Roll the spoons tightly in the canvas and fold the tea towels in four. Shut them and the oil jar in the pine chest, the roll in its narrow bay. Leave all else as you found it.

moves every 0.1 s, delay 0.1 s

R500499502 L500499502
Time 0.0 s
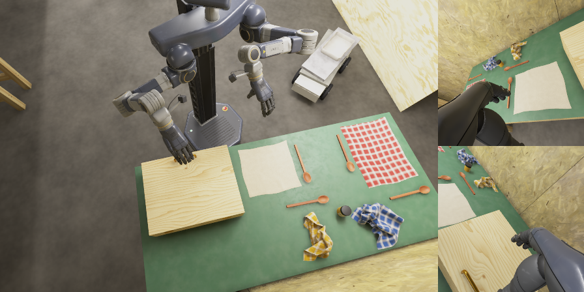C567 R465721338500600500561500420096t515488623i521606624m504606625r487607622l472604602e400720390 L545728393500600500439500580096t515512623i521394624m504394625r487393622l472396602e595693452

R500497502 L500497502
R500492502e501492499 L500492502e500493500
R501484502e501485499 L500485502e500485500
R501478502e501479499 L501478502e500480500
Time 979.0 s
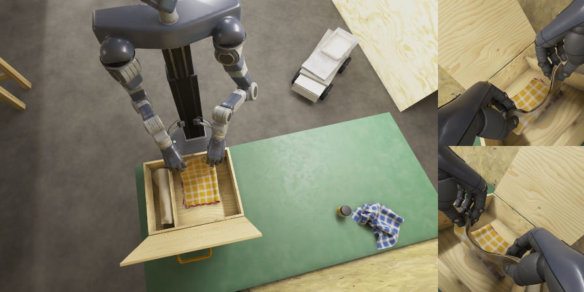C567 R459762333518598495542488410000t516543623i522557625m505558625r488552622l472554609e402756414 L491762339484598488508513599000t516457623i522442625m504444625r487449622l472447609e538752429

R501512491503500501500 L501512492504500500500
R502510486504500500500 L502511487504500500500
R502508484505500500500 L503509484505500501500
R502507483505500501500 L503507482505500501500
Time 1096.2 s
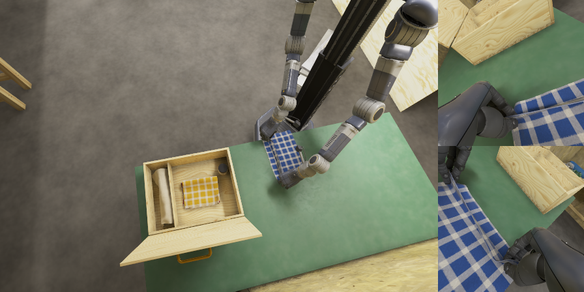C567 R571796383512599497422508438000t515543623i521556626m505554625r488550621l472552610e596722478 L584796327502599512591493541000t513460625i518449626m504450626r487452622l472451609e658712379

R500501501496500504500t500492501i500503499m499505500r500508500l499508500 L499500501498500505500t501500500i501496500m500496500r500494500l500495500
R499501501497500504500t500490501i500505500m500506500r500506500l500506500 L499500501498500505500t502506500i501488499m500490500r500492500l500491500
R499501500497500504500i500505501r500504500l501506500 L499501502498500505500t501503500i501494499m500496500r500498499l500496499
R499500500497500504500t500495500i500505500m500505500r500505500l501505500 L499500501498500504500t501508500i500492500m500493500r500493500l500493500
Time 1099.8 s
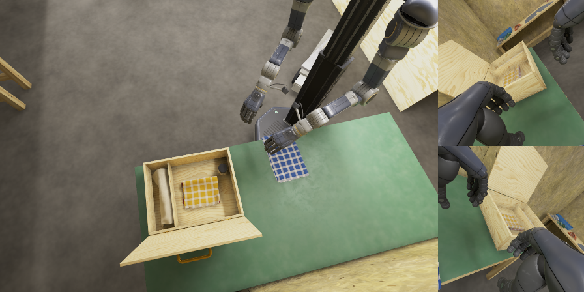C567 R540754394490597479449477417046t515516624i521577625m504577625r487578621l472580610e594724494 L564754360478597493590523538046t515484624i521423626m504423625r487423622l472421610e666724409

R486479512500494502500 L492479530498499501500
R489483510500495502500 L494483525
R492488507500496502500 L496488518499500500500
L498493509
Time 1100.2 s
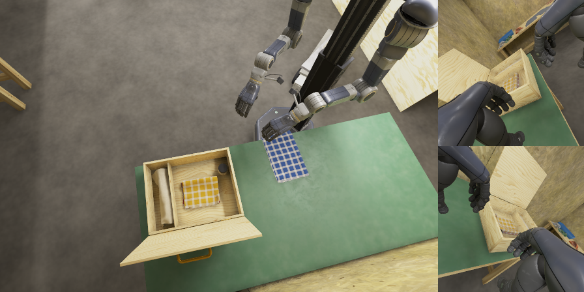C567 R535747398489597478455475414046t515516624i521577625m504577625r487578621l472580610e594724494 L561747369477597490589525538046t515484624i521423626m504423625r487423622l472421610e666724412

R500498501
hold
hold
hold
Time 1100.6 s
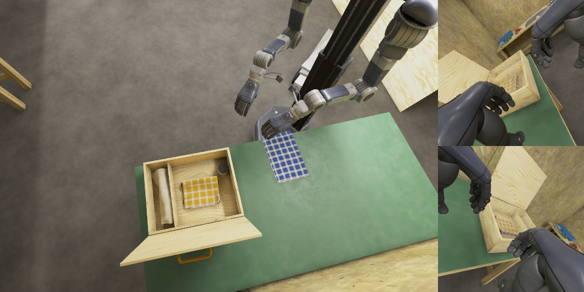C567 R535746398489597478456475414046t515516624i521577625m504577625r487578621l472580610e594724493 L560746370477597490589525538046t515484624i521423626m504423625r487423622l472421610e666724411

hold
R502500500
hold
L501500500
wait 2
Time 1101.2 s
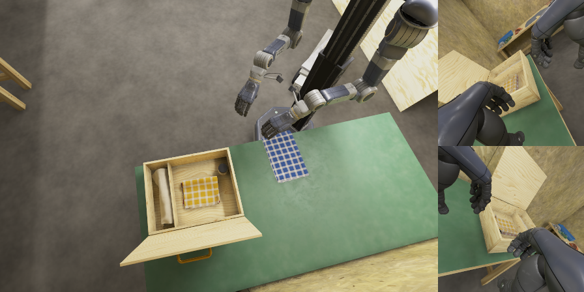C567 R535746398488597478456475414046t515516624i521577625m504577625r487578621l472580610e594724493 L560746370477597490589525538046t515484624i521423626m504423625r487423622l472421610e666724411

hold
B499497505
B498491513
L501499502 B497483523
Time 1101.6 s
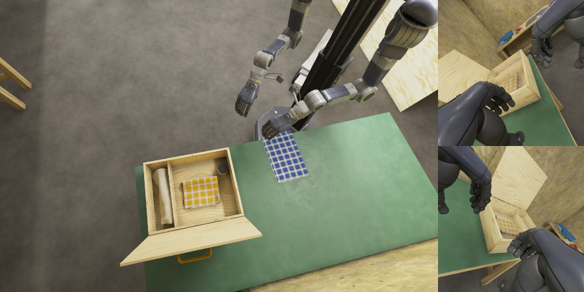C567 R536746397489597478458475413046t515516624i521577625m504577625r487578621l472580610e593724494 L562746370477597490588525540046t515484624i521423626m504423625r487423622l472421610e666724413

B496476532
B495470541
B495464548
B495458556
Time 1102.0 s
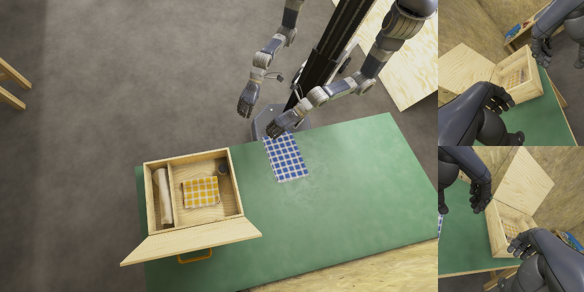C567 R538746396491597477466475409046t515516624i521577625m504577625r487578621l472580610e586724497 L566746371479597488584525548046t515484624i521423626m504423625r487423622l472421610e666724422

B494454562
B493450568
B493447573
B494444577
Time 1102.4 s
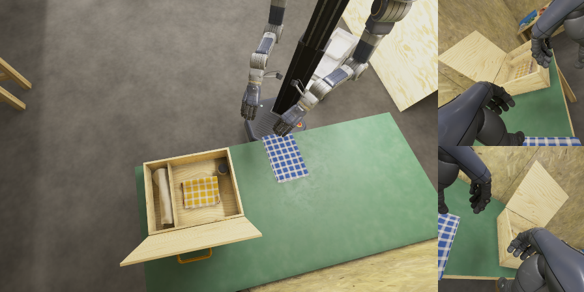C567 R543746393496597476488475404046t515516624i521577625m504577625r487578621l472580610e566724502 L576746375482597483571525566046t515484624i521423626m504423625r487423622l472421610e661724449

B494442579
B493440580
B493440580
B493441580
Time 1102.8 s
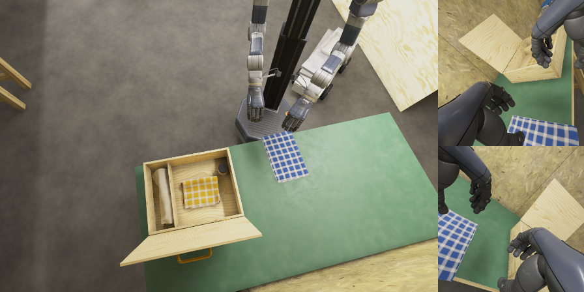C567 R548746391502597475511475404046t515516624i521577625m504577625r487578621l472580610e544724503 L584746382486597479553525581046t515484624i521423626m504423625r487423622l472421610e649724474

B493443578
B493445575
B494448571
B494452566
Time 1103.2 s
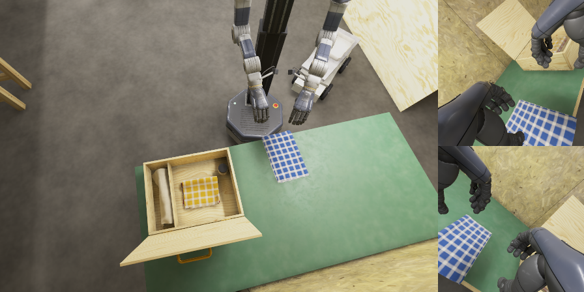C567 R553746391507597476530475408046t515516624i521577625m504577625r487578621l472580610e529724500 L591746389491597477536525590046t515484624i521423626m504423625r487423622l472421610e638724490

B494456560
B495461553
B495467545
B496473537
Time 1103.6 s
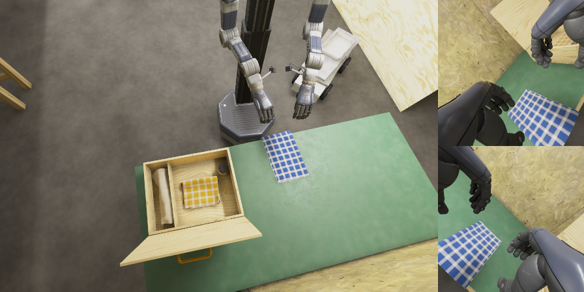C567 R558746391512597478547475415046t515516624i521577625m504577625r487578621l472580610e512724493 L595746397496597476518525595046t515484624i521423626m504423625r487423622l472421610e620724507

R502499501 B497480528
B498486519
B498493509
hold
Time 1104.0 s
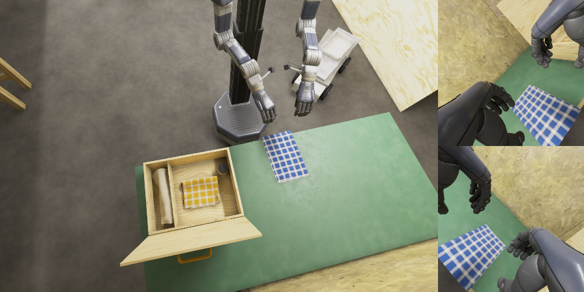C567 R559746391513597479553475419046t515516624i521577625m504577625r487578621l472580610e507724490 L596746399497597476512525596046t515484624i521423626m504423625r487423622l472421610e614724511

hold
hold
hold
hold
